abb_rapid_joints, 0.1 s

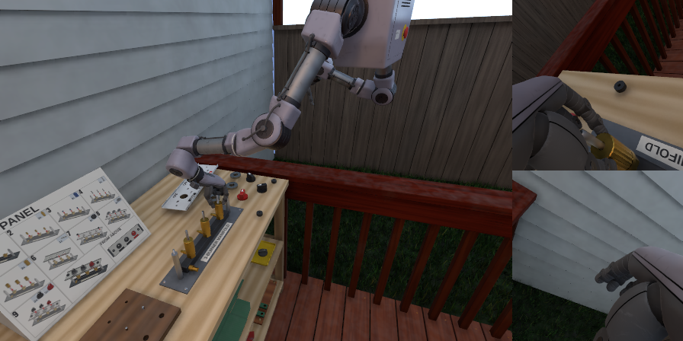R joints -13 21 129 14 -78 13, 399 -329 286, 0 0 -100, 100 0 0, 96, tips 15 -12 123, 26 105 124, 5 106 125, -16 106 122, -40 102 103. L joints 10 31 65 62 -100 -123, 342 439 99, 0 0 -100, 34 94 0, 12, tips 16 -28 124, 22 -65 125, 5 -45 63, -12 -43 56, -28 -40 51. Torso joints 692. Base. Camera -270 991 686, 53 -69 -49, -81 -59 -4
T_ROB_R: MoveAbsJ [-13.2,20.9,129.3,13.7,-77.8,13.2], vmax, fine, tool0;
T_ROB_R: g_MoveTo 96.0;
T_ROB_R: Set_thumb [15.0,-12.1,123.1];
T_ROB_R: Set_index [25.9,105.4,124.4];
T_ROB_R: Set_middle [5.0,106.3,125.3];
T_ROB_R: Set_ring [-16.1,106.2,121.7];
T_ROB_R: Set_little [-39.7,102.0,103.2];
T_ROB_L: MoveAbsJ [10.3,31.0,65.2,62.1,-99.6,-123.1], vmax, fine, tool0;
T_ROB_L: g_MoveTo 12.2;
T_ROB_L: Set_thumb [16.0,-27.8,124.4];
T_ROB_L: Set_index [22.1,-65.1,125.0];
T_ROB_L: Set_middle [5.0,-44.9,62.5];
T_ROB_L: Set_ring [-11.8,-43.2,55.5];
T_ROB_L: Set_little [-27.8,-40.3,50.5];
Set_torso [692.2];
Set_base [0.0,0.0,0.0];

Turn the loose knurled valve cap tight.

T_ROB_R: MoveAbsJ [-13.2,21.1,129.3,13.8,-77.8,13.4], vmax, fine, tool0;
T_ROB_R: Set_thumb [15.0,-12.0,123.1];
T_ROB_L: MoveAbsJ [13.4,28.3,62.2,55.4,-104.8,-132.0], vmax, fine, tool0;
T_ROB_L: g_MoveTo 0.0;
T_ROB_L: Set_thumb [21.0,-58.8,112.4];
T_ROB_L: Set_index [20.1,-37.5,112.9];
T_ROB_L: Set_ring [-11.7,-43.2,55.4];
T_ROB_L: Set_little [-27.6,-40.4,50.4];
